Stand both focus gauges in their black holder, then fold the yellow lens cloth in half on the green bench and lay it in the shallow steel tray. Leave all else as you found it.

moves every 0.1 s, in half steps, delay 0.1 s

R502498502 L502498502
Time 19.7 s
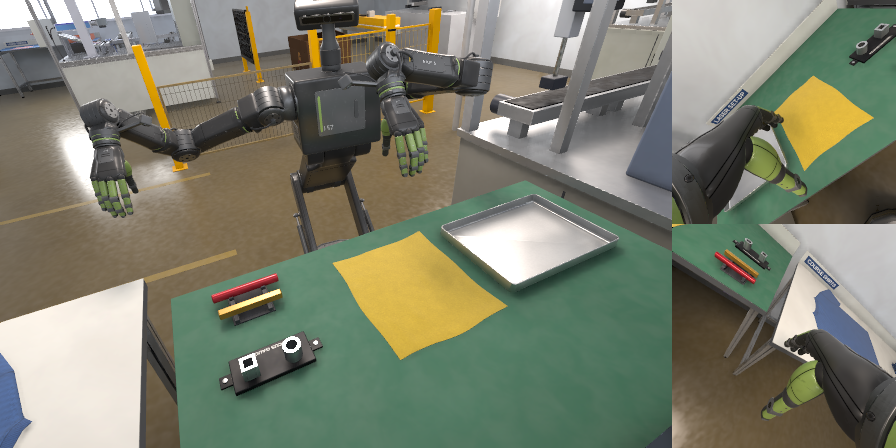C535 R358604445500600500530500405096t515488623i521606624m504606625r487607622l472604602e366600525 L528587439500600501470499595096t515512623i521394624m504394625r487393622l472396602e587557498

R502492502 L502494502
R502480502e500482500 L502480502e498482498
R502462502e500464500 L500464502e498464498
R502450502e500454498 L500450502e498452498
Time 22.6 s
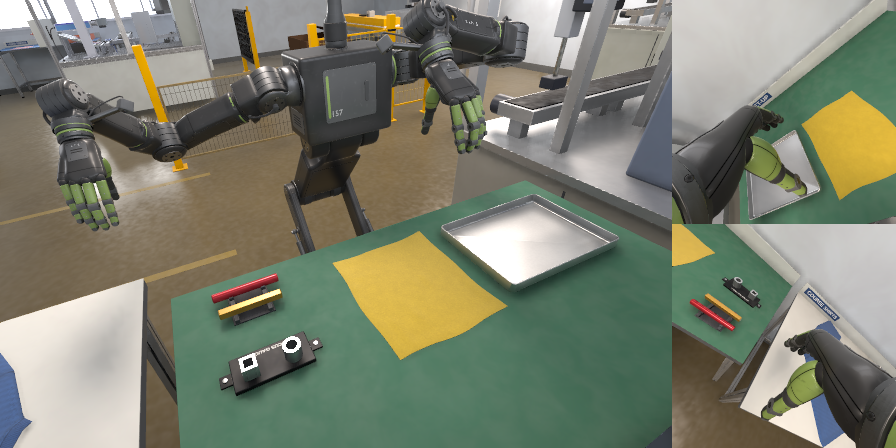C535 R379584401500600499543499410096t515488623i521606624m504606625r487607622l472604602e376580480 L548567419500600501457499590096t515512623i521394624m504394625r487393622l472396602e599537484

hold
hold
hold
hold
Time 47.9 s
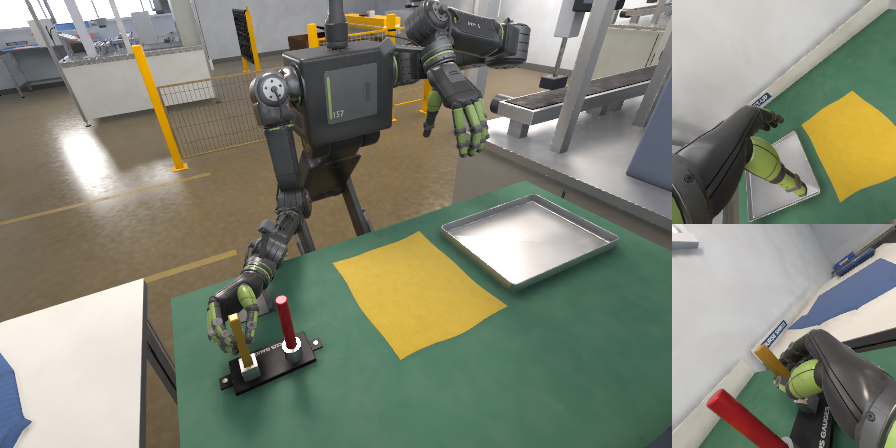C535 R451616343538517409411481459009t515534624i521559625m504557625r487554621l472554609e460630470 L549567417500600501457499590096t515512623i521394624m504394625r487393622l472396602e599537484

R500508502
R500508502
R500506502
R500504502
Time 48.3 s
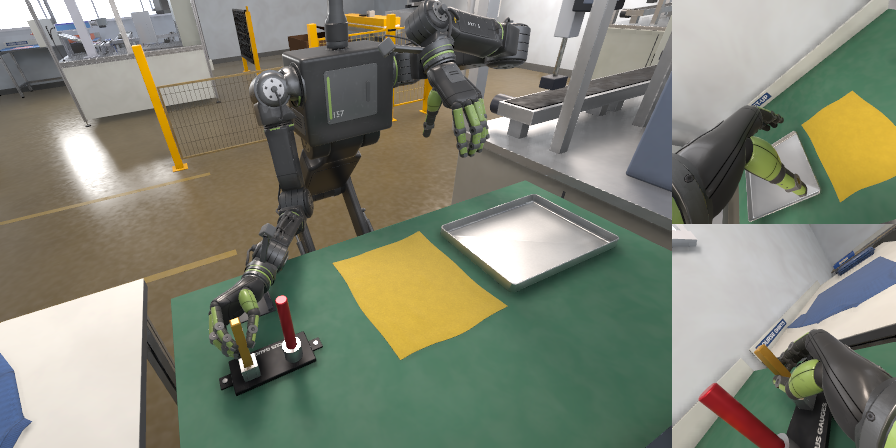C535 R451619342538517409411481459009t515534624i521559625m504557625r487554622l472554609e461630470 L549567417500600501457499590096t515512623i521394624m504394625r487393622l472396602e599537484

hold
R500496502
hold
hold
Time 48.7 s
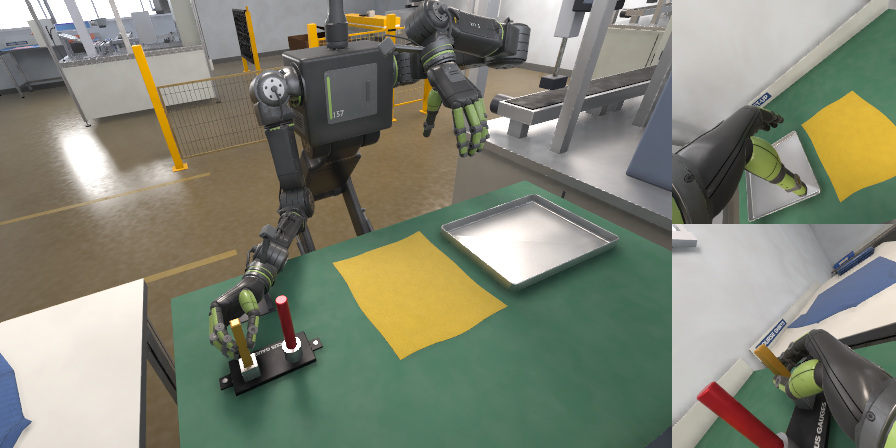C535 R451619342538517409411481459009t515534624i521559625m504557625r487554622l472554609e461630470 L549567418500600501457499590096t515512623i521394624m504394625r487393622l472396602e599537484

hold
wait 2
Rt498515495i500492497m500495497r500499500
Rt500503500i500499500m500499500r500499500
Rt500498500i500502500m500502500r500502500l500502500
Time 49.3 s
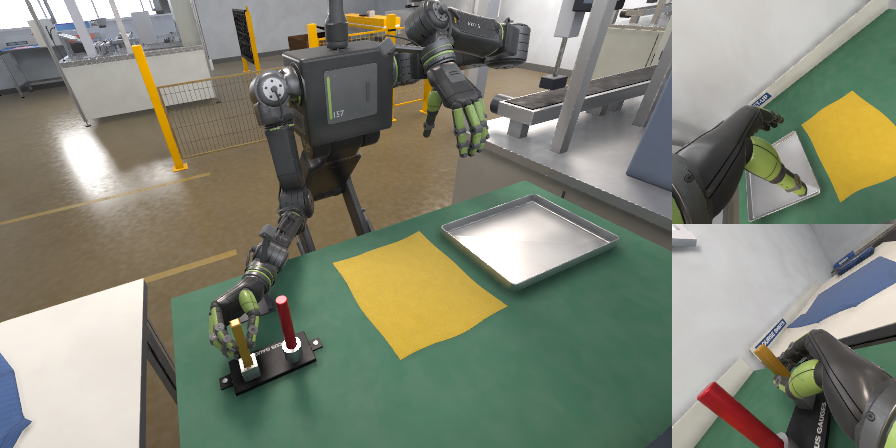C535 R451619342538517409411481459010t515534624i521559625m504557625r487555622l472554609e461630470 L549567417500600501457499590096t515512623i521394624m504394625r487393622l472396602e599537484

Rt500497500i500504500m500504500r500504500l500504500
Rt499493499i500508500m500510500r500510500l500510500
Rt499490500i500511500m500512500r500513500l500513500
Rt500493500i500506500r500511500
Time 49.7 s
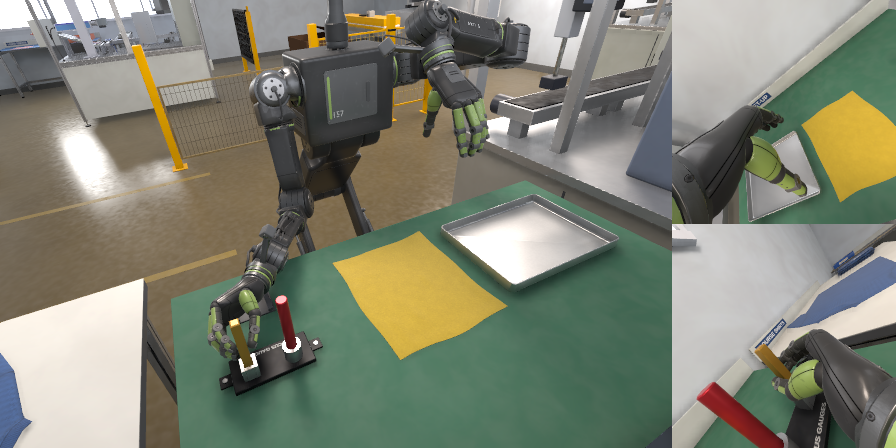C535 R451619342538517409411481459019t515529625i521564625m504562625r487559622l472559609e461630470 L549567417500600501457499590096t515512623i521394624m504394625r487393622l472396602e599537484

Rt500497500m500504500r500507500l500508500
Rl500505500
R501498504
hold
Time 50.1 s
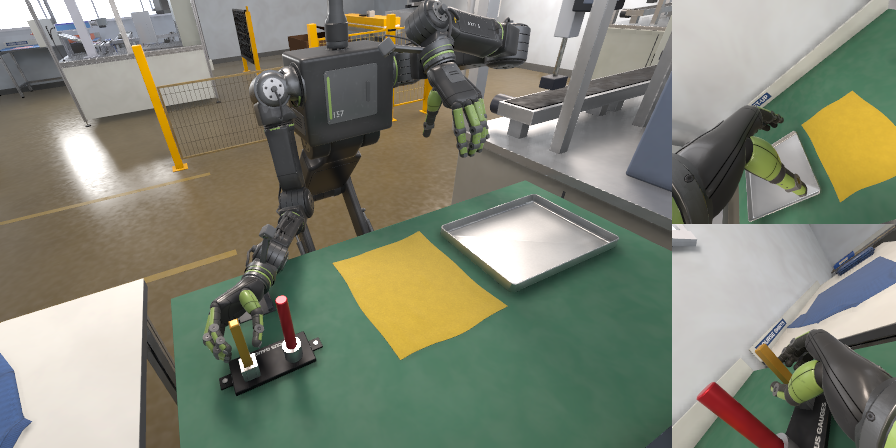C535 R451619342538517409411481459033t515523624i521570625m504571626r487571622l472571610e461630470 L549567417500600501457499590096t515512623i521394624m504394625r487393622l472396602e599537484

Rt500501500
R500496502
hold
hold
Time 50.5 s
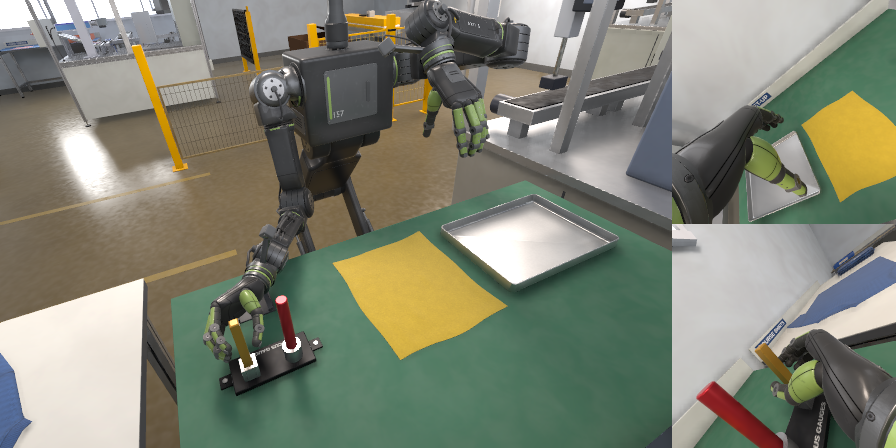C535 R451619343538517409411481459032t515523624i521570625m504571626r487571622l472573610e461630471 L549567417500600501457499590096t515512623i521394624m504394625r487393622l472396602e599537484

hold
hold
hold
hold
